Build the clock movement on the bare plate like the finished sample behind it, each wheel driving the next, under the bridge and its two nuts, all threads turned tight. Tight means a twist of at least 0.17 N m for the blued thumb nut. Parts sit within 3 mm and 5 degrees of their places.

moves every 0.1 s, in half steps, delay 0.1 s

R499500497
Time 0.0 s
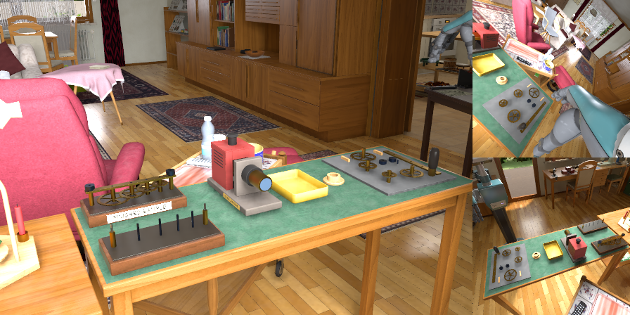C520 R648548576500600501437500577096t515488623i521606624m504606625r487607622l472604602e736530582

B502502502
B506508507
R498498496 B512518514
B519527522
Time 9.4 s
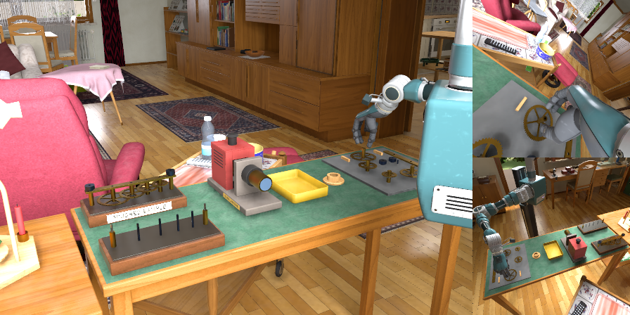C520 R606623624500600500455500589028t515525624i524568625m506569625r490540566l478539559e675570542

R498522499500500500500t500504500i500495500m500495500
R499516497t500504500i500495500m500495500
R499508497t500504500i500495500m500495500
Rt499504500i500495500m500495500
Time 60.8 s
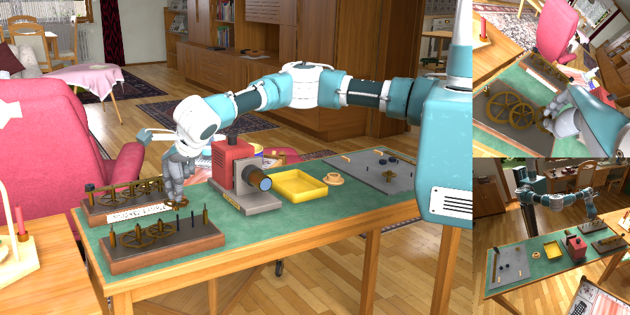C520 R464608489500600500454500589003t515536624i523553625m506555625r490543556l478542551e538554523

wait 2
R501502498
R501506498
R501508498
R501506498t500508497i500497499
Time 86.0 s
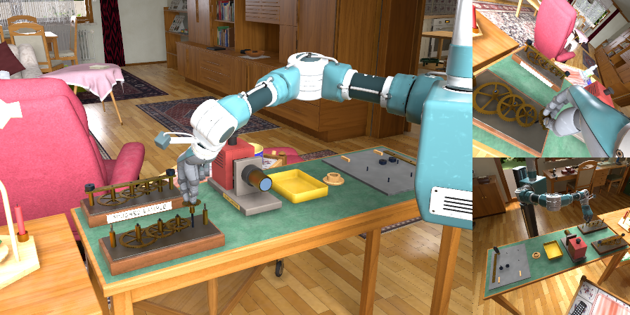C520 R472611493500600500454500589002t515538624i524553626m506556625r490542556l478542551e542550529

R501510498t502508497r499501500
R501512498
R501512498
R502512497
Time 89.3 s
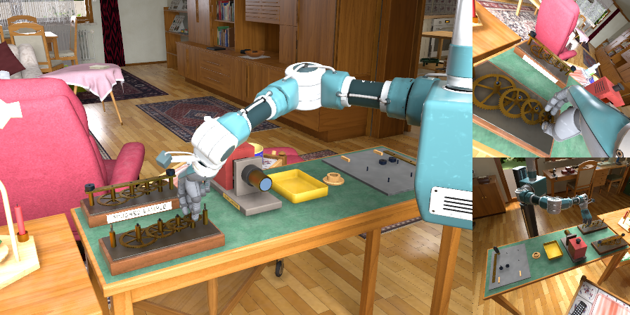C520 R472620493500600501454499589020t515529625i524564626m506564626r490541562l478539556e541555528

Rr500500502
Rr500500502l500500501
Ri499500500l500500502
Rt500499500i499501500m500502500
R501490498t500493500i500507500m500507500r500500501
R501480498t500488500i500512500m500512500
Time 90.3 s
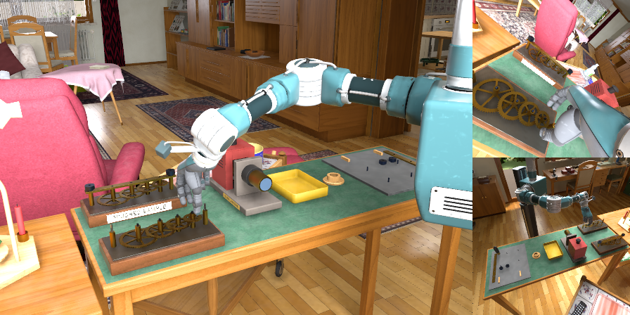C520 R472612492500600501454499589050t515514625i524580626m506579626r490541566l479539560e542551529

R501482498
hold
hold
hold
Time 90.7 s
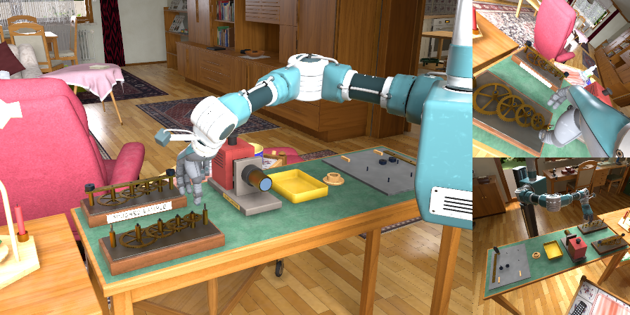C520 R472609493500600501454499589052t515513625i524580626m506580626r490541566l479539560e542550529

Rt500498500i499504500m500497498
Rt500491501i497512501m499482490
Rt500482500i495519500m499469472
Rt500478498i494518498m500469456
Rt500484497i494514497m502482462
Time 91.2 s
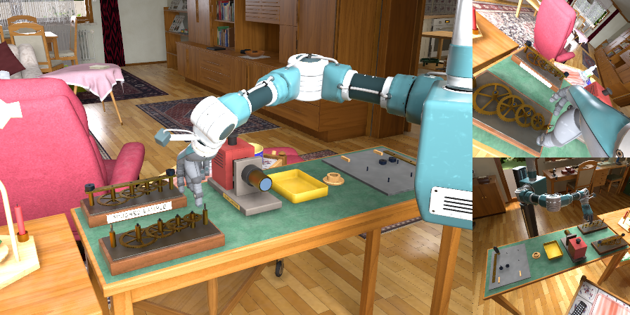C520 R472609493500600501454499589060t515500625i520596626m504554606r490541566l479539560e542550529

Rt500491498
Ri498503499m500500492
hold
Rt500507502i500498501
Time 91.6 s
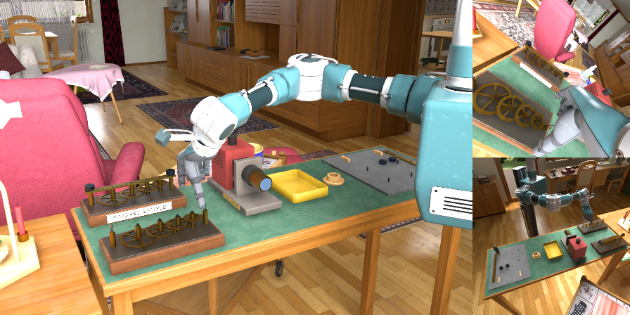C520 R472609493500600501454499589072t515488623i515605624m506544575r490541566l479539560e542550529

R501488498t500512502i500493502
R501470498t500511501i500488502
R504442500t500510499i500485498e506466501
R510418504500498500500t500508495i500489495e514456508
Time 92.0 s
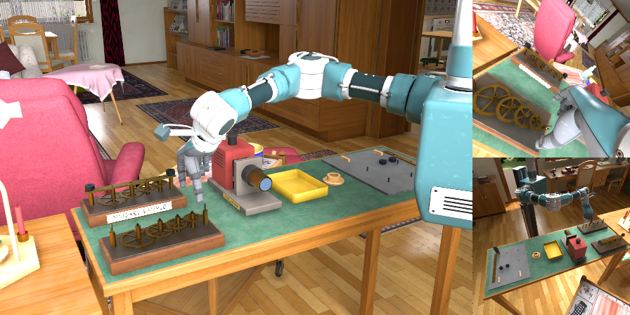C520 R472603493500600500454500589053t515500625i515592625m506544574r490541566l479539560e542547529

R529408518500492500500t500510489i500490488e530450528
R551418532500486500500t501512483i501489484e548456551
R573444550500482500500t501510487i501489488e570470576
R588470559500478500500t501511492i501490494e583488587
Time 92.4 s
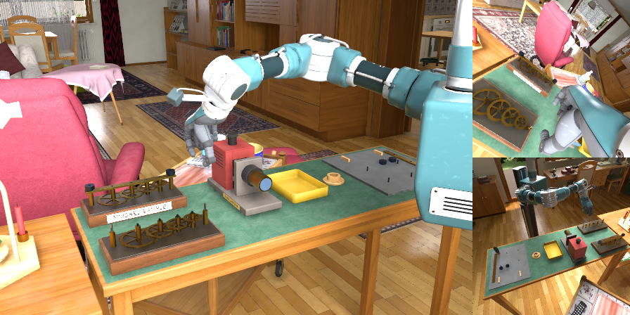C520 R481587499499600500447499585031t516515609i516577609m506544574r490541566l479539560e552538539

R595490563500476500500t499502499i499501500e595502590
R595496563501476498500t500506498i501496498m500499498r500500498l500501498e603508585
R596500562499476497500t500503499i500496499m500499500r500499500l501500500e611510576
R596500562499476497500
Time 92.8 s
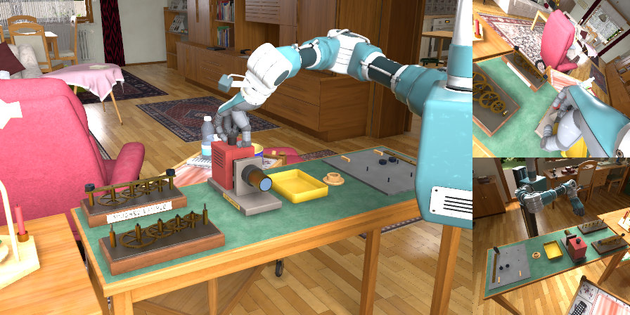C520 R498586511499600501435499576023t516521607i517573607m506544573r490541565l478539559e567538552

R595500563500476500500t500502500i500498501m500500501r500500501l500500501
R595498563500476500500t500501500
R595498563500476500500i500497499l500500499
R593498562501476498500i500499500l501500500
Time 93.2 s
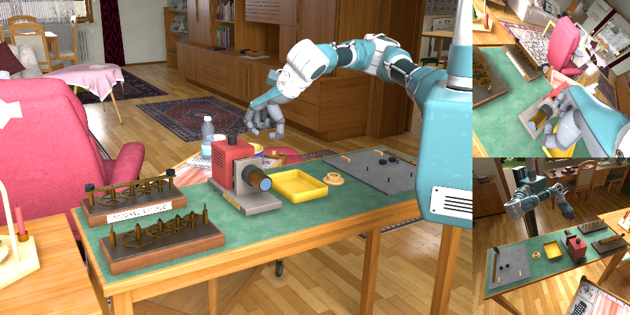C520 R518586524499600500423499564018t516523606i517570608m506543574r490540566l478539560e593543565

R593500562501476498500t501501500
R593500562500476500500
R595500563500476500500i500501500
R595498563500474500500
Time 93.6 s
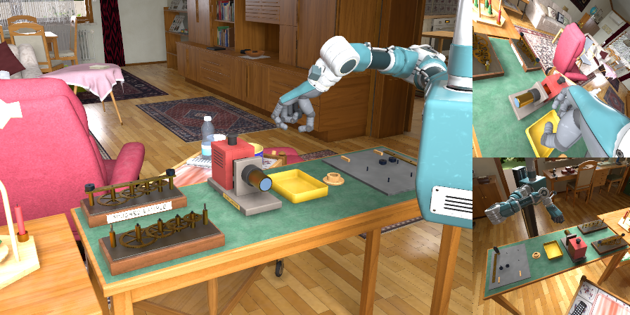C520 R539586539499600500412499548017t517524606i517569608m506543574r490540566l479539560e633553567

R595498563500474500500
R595498563500476500500e633550437
R594498565500476500500e614550434
R592498564500476500500e598552433
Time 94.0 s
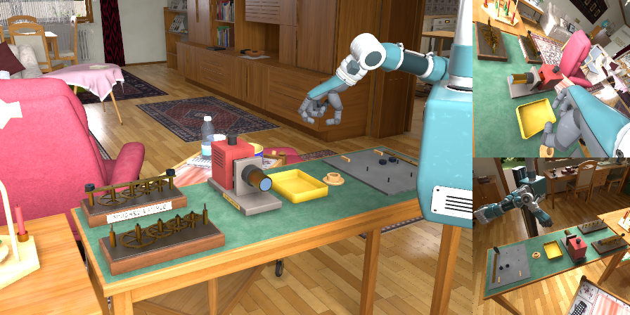C520 R556586551499600500406499534017t517525606i517570608m506543574r490540566l479539560e655560559

R594500565501476498500
R595500563501476498500
R594500565501474498500
R594498565500474500500e536530457
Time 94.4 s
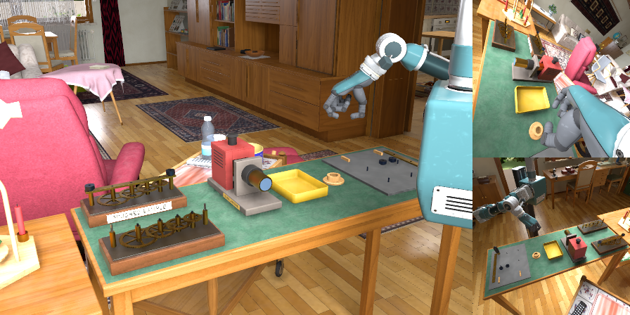C520 R578586566499600500401500516017t517525606i517570608m506543574r490540566l479539560e674570543

R594500565500474500500e526528466
R592500564501476498500e518520476
R592500564501476498500e512510484
R591498566503476499500e503506495
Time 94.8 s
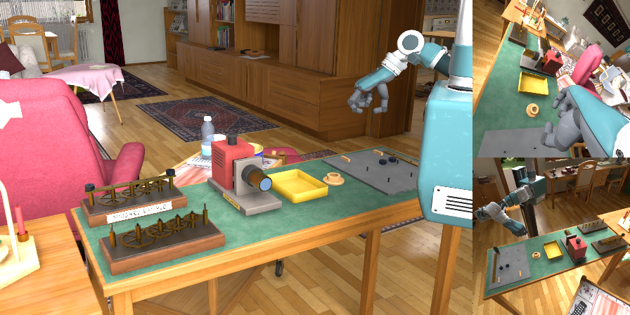C520 R597586579499600499400499498017t517525606i517570608m506543574r490540566l479539560e678575538

R593500567501476498500e499500502
R593498567501474498500e490496513
R592498564501474498500e489484517
R592500564501476498500e491468518
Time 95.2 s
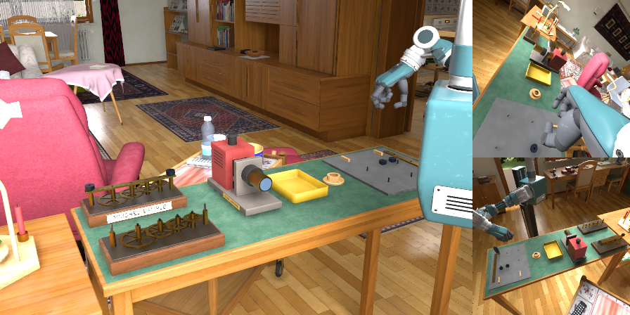C520 R617586592499600499402499481017t517525606i517570608m506543574r490540566l479539560e677574539

R592506564502476497500e494446517
R591514566502476497500e489434521
R582536561502476497500e483436527
R572562554501480498500e477460526
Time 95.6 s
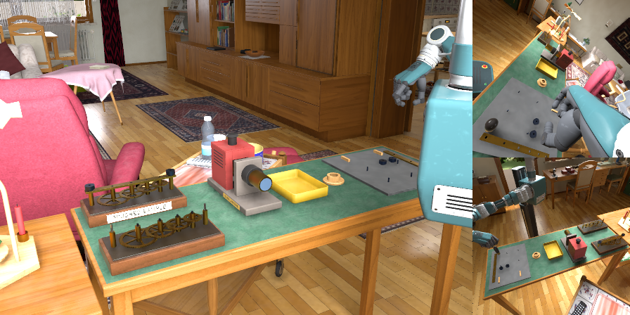C520 R633588604499600499406499467017t517525606i517570608m506543574r490540566l479539560e677566541

R552588537501486498500
R533604523501492498500
R514612508
R503614502501498498500
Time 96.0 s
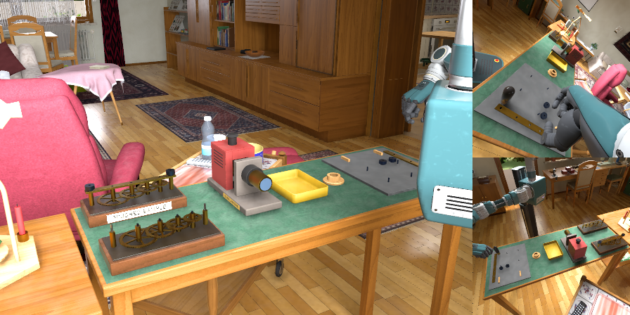C520 R643610611499600499409499458017t517525606i517570608m506543574r490540566l479539560e673563545

R499610497
R498600499
R498574499
R498548499
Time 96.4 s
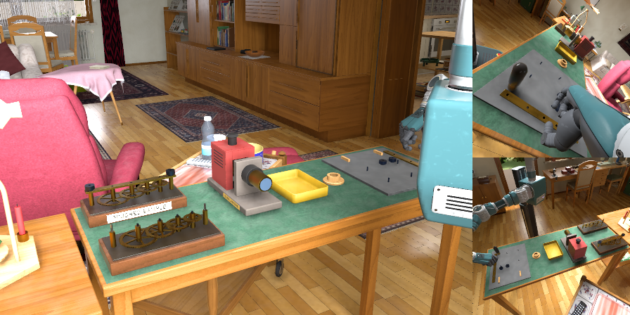C520 R644630611500600499409499458017t517525606i517570608m506543574r490540566l479539560e671566546

R498522496
hold
hold
hold
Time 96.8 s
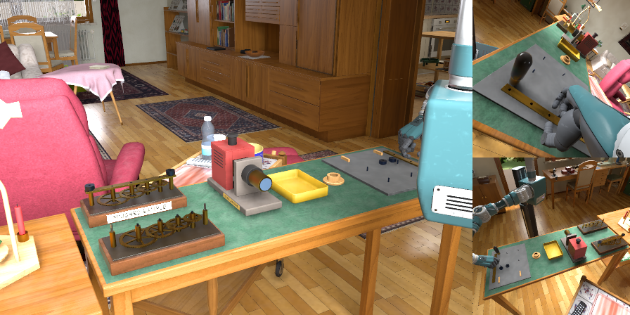C520 R643633611500600499409499458017t517525606i517570608m506543574r490540566l479539560e671567547

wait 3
R498498496
hold
R498498496
hold
hold
R498500487
R499500478501500498500
R500500474
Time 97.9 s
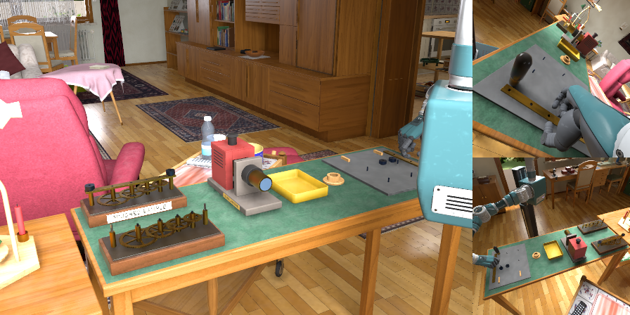C520 R643633610500600499409500458017t517525606i517570608m506543574r490540566l479539560e673567545

R499498476
R498498485502500501500
R500500493
R499500497
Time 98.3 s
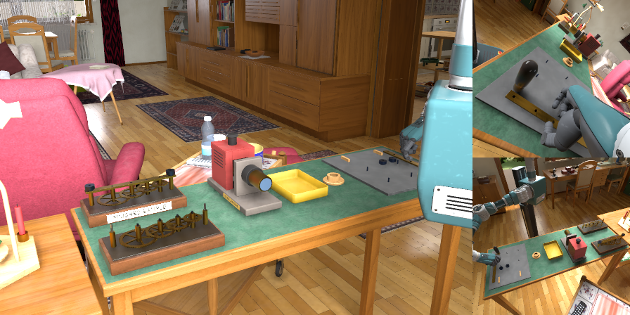C520 R643633607500600501409500458017t517525606i517570608m506543574r490540566l479539560e676567542

hold
hold
R498500496
R499506497
R499510497
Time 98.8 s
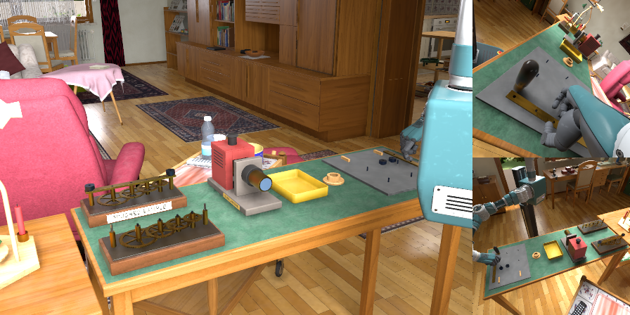C520 R643633607500600501409500458017t517525606i517570608m506543574r490540566l479539560e676567542

R498510499
R498510499
R498510499
R499512497
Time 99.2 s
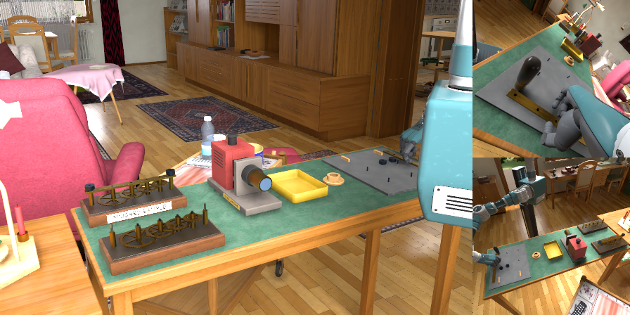C520 R643636607500600500409500458017t517525606i517570608m506543574r490540566l479539560e675568542

R499510497
R499510497
R498510496
R499512497
